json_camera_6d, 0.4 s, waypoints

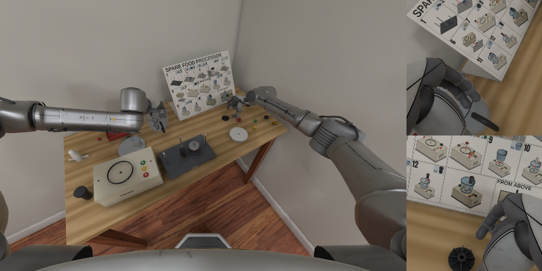R 157 -132 900, -38 67 64, -36 -74 57, 33, tips 14 17 124, 16 85 126, 7 47 80, -11 43 71. L -201 -68 732, -1 62 78, -10 78 -62, 58, tips 13 -14 134, 26 -88 136, 7 -88 136, -11 -43 71. Base. Head 0 52. Camera 685, 0 -62 -79
{"right": {"position": [0.157, -0.132, 0.900], "rotation": [-0.855, 0.016, -0.519, -0.357, -0.744, 0.565], "gripper": 0.033, "thumb": [0.014, 0.017, 0.124], "index": [0.016, 0.085, 0.126], "middle": [0.007, 0.047, 0.080], "ring": [-0.011, 0.043, 0.071]}, "left": {"position": [-0.201, -0.068, 0.732], "rotation": [0.995, 0.078, -0.054, -0.095, 0.781, -0.618], "gripper": 0.058, "thumb": [0.013, -0.014, 0.134], "index": [0.026, -0.088, 0.136], "middle": [0.007, -0.088, 0.136], "ring": [-0.011, -0.043, 0.071]}, "base": [0.000, 0.000, 0.000], "head": [0.001, 0.901]}

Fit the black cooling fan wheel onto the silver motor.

{"right": {"position": [0.132, -0.116, 0.942], "rotation": [-0.855, 0.016, -0.518, -0.357, -0.743, 0.566], "gripper": 0.034, "thumb": [0.014, 0.016, 0.124], "index": [0.016, 0.085, 0.126], "middle": [0.007, 0.047, 0.080], "ring": [-0.011, 0.043, 0.071]}, "left": {"position": [-0.202, -0.068, 0.732], "rotation": [0.995, 0.078, -0.055, -0.095, 0.780, -0.618], "gripper": 0.058, "thumb": [0.012, -0.014, 0.134], "index": [0.026, -0.088, 0.136], "middle": [0.007, -0.088, 0.136], "ring": [-0.011, -0.044, 0.071]}, "base": [0.000, 0.000, 0.000], "head": [0.001, 0.901]}
